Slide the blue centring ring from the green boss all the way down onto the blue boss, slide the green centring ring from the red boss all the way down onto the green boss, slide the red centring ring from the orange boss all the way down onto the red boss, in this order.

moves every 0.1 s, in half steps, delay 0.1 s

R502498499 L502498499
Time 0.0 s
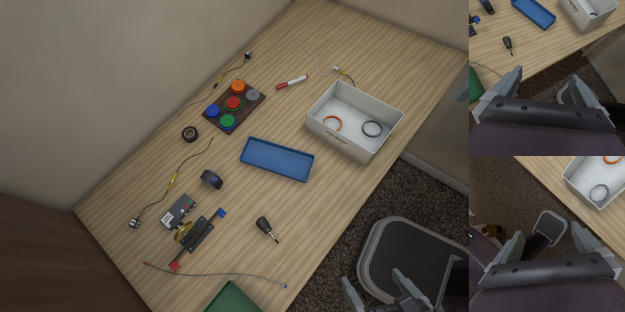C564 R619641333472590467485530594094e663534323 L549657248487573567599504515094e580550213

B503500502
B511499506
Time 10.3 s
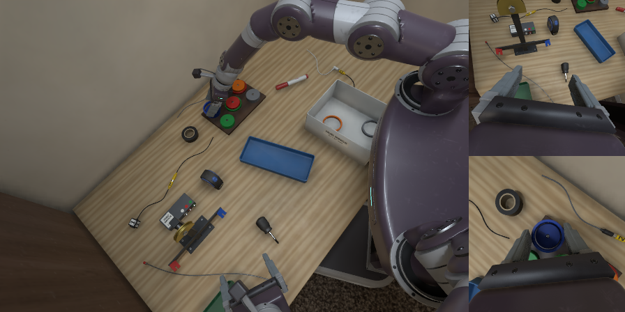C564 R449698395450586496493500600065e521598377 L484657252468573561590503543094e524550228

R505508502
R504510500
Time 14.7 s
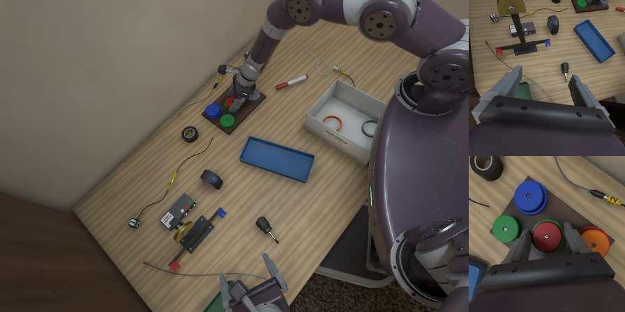C564 R469704402450587496493500600065e529596385 L484657252468573561590503543094e524550228

R502498499500500500490
R502498499500500500490
R503492501
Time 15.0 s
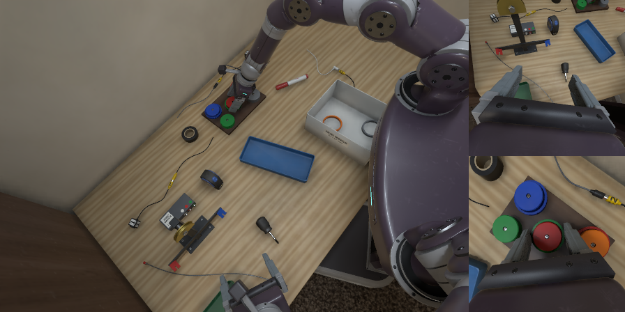C564 R469704402450587496493500600065e528596385 L484657252468573561590503543094e524550228

R502484499
R502474499
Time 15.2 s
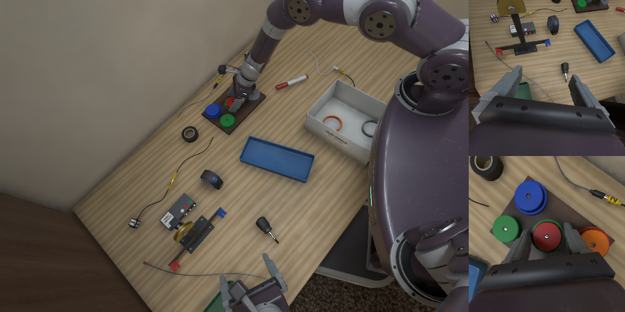C564 R469704402450587496493500600065e529595385 L484657252468573561590503543094e524550228

R502470499
R499472486500502500500
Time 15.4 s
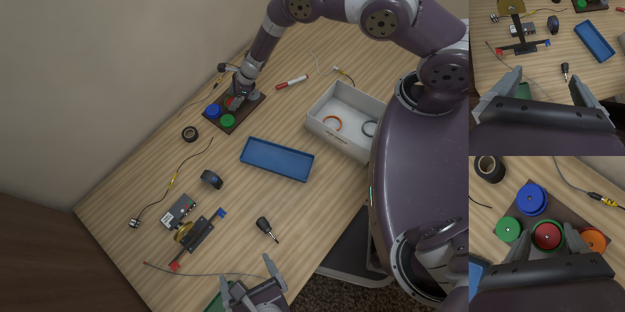C564 R469701402450587496493500600065e529593384 L484657252468573561590503543094e524550228

R495478465500506500500
R488486442500510500500
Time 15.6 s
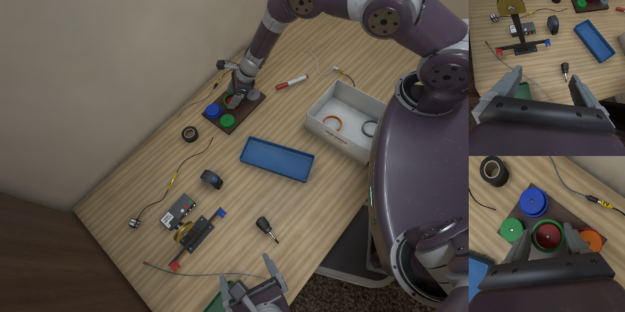C564 R468698401450587496493500600065e529590383 L484657252468573561590503543094e524550228

R484494422500514500500
R483504425500514500500
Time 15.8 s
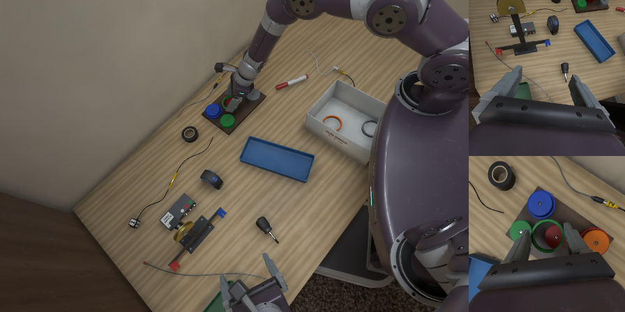C564 R467697395450587498497500600065e528588379 L484657252468573561590503543094e524550228

R487510441500510500500
R495510465
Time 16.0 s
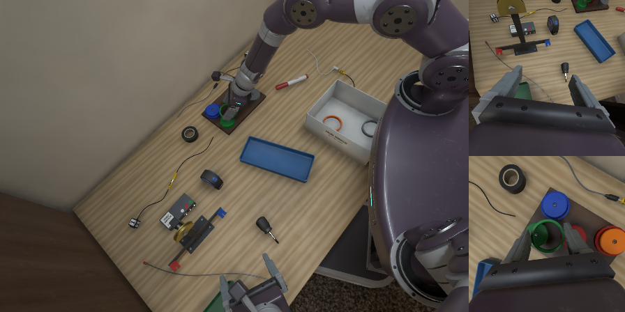C564 R464697387450587501503500600065e527588372 L484657252468573561590503543094e524550228

R501504487
hold
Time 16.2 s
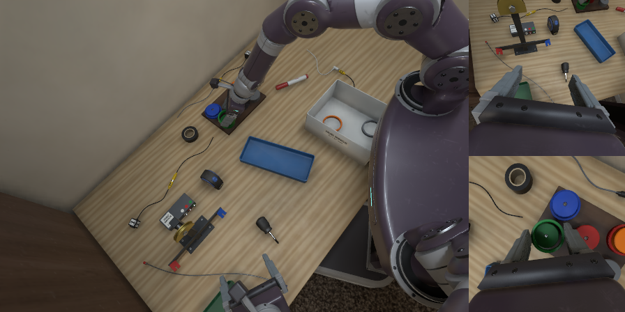C564 R463699383450587502505500600065e527590368 L484657252468573561590503543094e524550228

hold
hold
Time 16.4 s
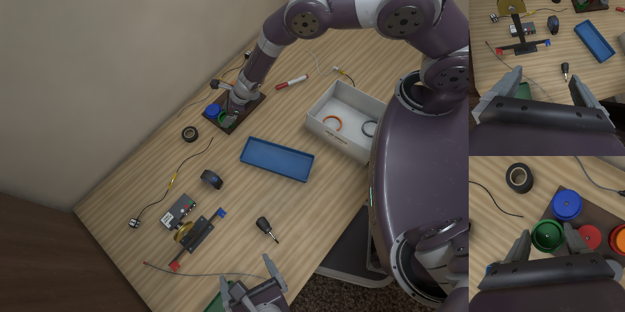C564 R463699382450587502505500600065e527590368 L484657252468573561590503543094e524550228

hold
R502500499
R502502499500502500500
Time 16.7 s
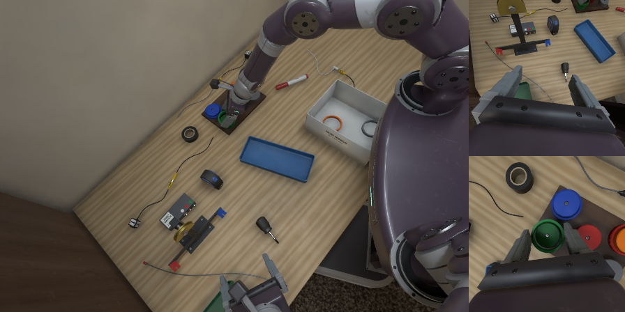C564 R463699382450587502505500600065e527590368 L484657252468573561590503543094e524550228

R502506499
R503508501500500500500
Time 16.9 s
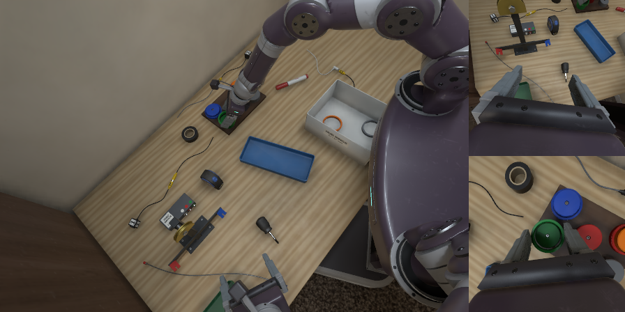C564 R463699382450587502505500600065e527590368 L484657252468573561590503543094e524550228

R503510501
R503510501
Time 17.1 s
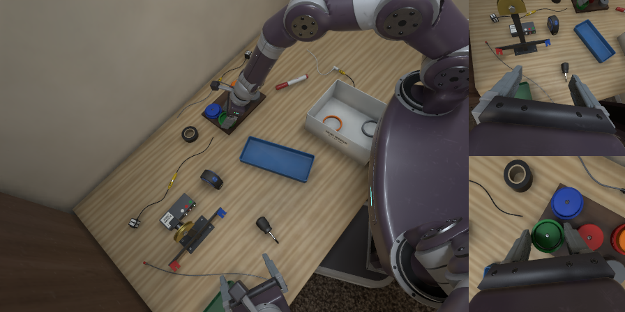C564 R463701382450587502505500600065e527591368 L484657252468573561590503543094e524550228

R504510500
R503510501
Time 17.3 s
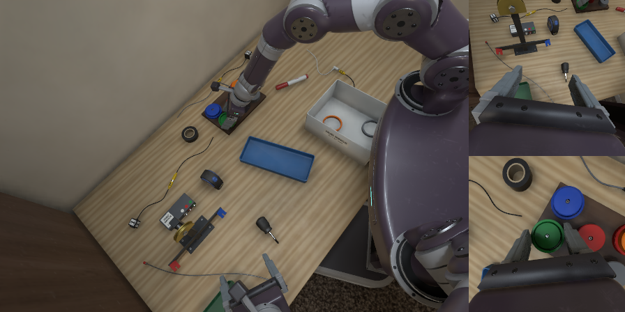C564 R463702382450587502505501600065e526593368 L484657252468573561590503543094e524550228

R503510501
R503510501
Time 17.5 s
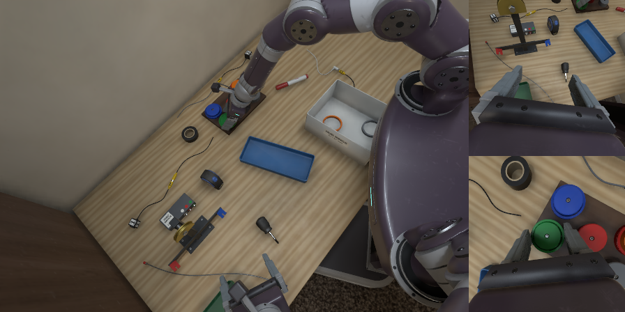C564 R463703382450587502505500600065e526594368 L484657252468573561590503543094e524550228

R504510499
hold
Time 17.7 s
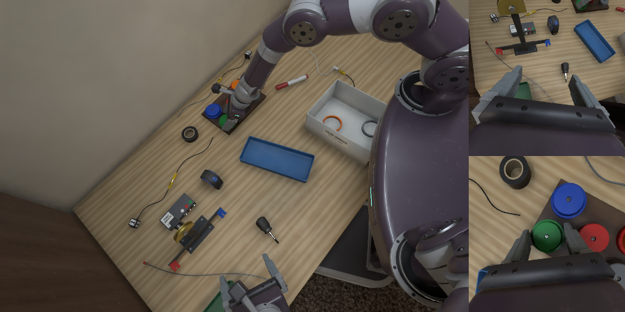C564 R463704382450587502505500600065e526595368 L484657252468573561590503543094e524550228

R503502501
R503502501
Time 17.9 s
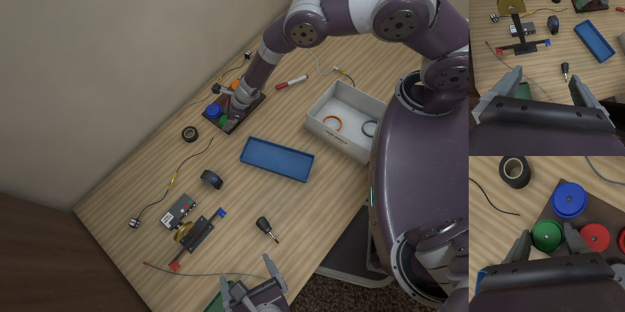C564 R463704382450587502505500600065e526596368 L484657252468573561590503543094e524550228

hold
R503502501500500500510
R503500501500500500507
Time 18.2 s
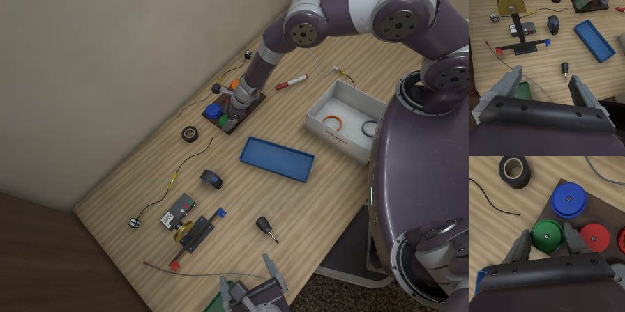C564 R463704382450587502505500600065e526596368 L484657252468573561590503543094e524550228

R502496499
R502486499
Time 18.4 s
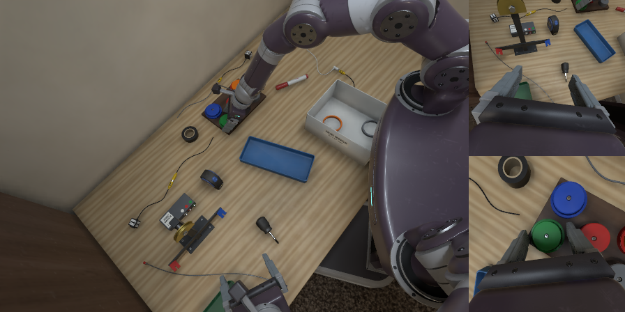C564 R463705382450587502505500600074e526596368 L484657252468573561590503543094e524550228

R502480499
R502474499
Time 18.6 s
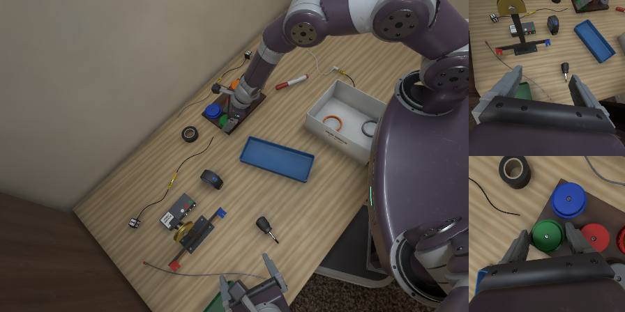C564 R463704382450587502505500600072e527595368 L484657252468573561590503543094e524550228

R503472501
R504476511500502500500
